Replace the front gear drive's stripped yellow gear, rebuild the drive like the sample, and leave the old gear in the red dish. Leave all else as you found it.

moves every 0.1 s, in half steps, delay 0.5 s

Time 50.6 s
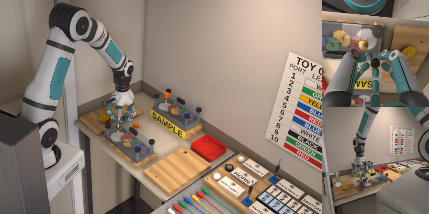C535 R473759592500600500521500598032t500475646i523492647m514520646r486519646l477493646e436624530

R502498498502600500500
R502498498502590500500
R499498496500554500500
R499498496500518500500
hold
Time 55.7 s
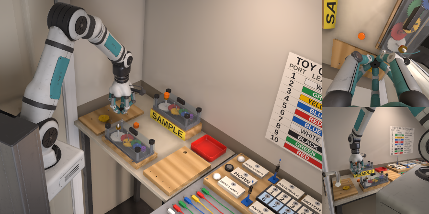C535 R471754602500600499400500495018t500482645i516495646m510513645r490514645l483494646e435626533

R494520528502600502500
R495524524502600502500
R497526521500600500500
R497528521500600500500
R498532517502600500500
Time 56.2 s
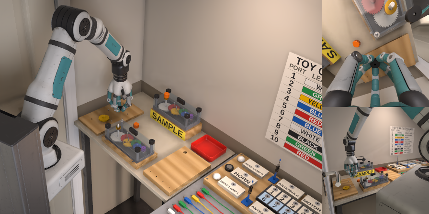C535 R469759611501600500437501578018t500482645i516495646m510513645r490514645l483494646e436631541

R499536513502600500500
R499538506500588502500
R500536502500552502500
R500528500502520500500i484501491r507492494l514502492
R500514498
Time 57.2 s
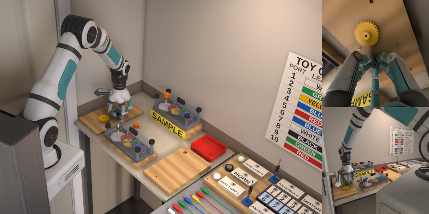C535 R468776620500600500572500569018t500482645i516495646m510513645r490514645l483494646e439642552

Rm500501500
Rt500499500m500501500r500501500
Ri501499500m501501500r500501500l500499500
Rt500498500i502499500m501502500r499502500l498499500
Ri503499500
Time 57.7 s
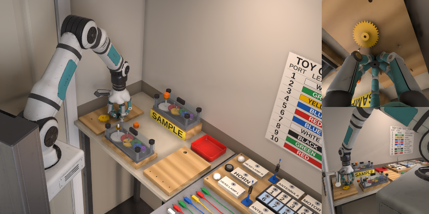C535 R468776620500600500572500569020t500481645i517494646m510514646r489515645l481493646e439642552

hold
Ri501499500
hold
R500496498t500501500
R502490498
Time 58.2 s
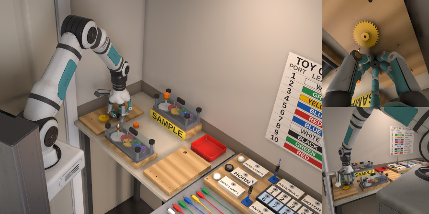C535 R468776620500600500572500569024t500479646i519494646m511515646r488516645l480493646e439642552

R501472496t500499500i502500500m502502500r499501500
R500454492500514500500m502503500l499500500
R496442482500552500500t500497501r499502501
R494440473500584500500i502500501m501502501r499502501l498500501
R493448461500598500500
R491458453500602500500
R488464445500604502500
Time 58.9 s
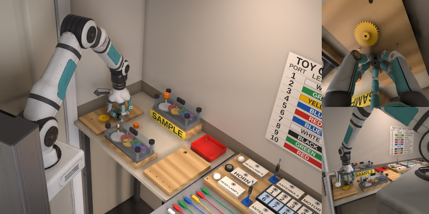C535 R468773620500600500572500569026t500479646i520493646m512517646r487517645l479493646e438641551

R487468441500606502500
R486474439498608500500
R486478438498608500500
R488482435500608500500
R488486435500608500500
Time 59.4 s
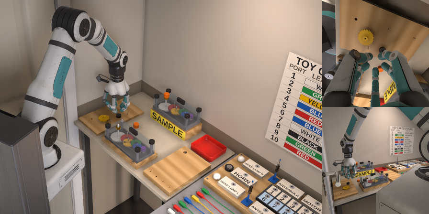C535 R466759611500600500600500501032t500476646i523493647m514520647r486519646l477493647e434630540

R486492436498608500500
R486498438498602500500
R488512447500578500500
R491524459500552500500
R497532476500526500500
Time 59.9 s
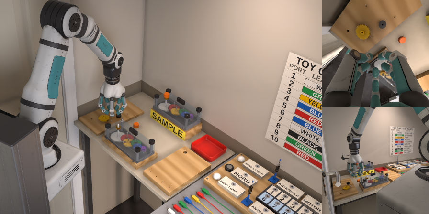C535 R462753595500600501553500415032t500476646i523493647m514520647r486519646l477493647e430621527

R500532492
R500518498
R500504498
Ri501499500
hold
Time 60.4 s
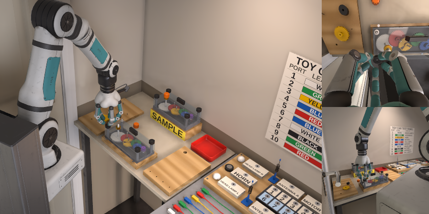C535 R459755580500600500474500403032t500476646i523493647m514520647r486519646l477493647e427617519

Rt500502500i498500500m499498500r501499500l503501500
R500502498500498502500t500505500i496501500m497495500r502496500l505502500
R502502498500496502500l506502500
R502500498500494500500t500505500i495501500m497495499r503496500l506502499
R500498498500490500500t500504500i501500500m497497499r503496500
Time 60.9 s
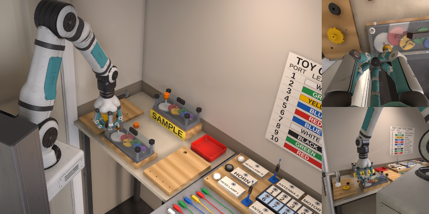C535 R459759579501600500471500404032t500476647i522493646m514520647r486519646l477493647e428618521

R500500498500486500500t500502498i496501498m497496498r502498498l504501497
R502500498500476500500t500505496i491503495m494492495r505494495l509503495
R502500498500444500500t500507496i489503494m494490494r506493494l510503494
R500498498500412500500m495491495l509503495
R500498498500400500500m495491495l510504495
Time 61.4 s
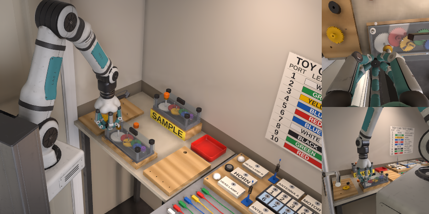C535 R459760579500600500475500403022t500481647i519494647m511515647r488515647l483494647e429618522

R500498498500400500500t500507496i489504494m494490493r507492495l511504494
R500498498500400502500t500508496i488504494m493488493r508491494l513504493
R502498498500398502500t500509495i487504493m492488492r508490493
R502496498500398500500
R500496498500400500500
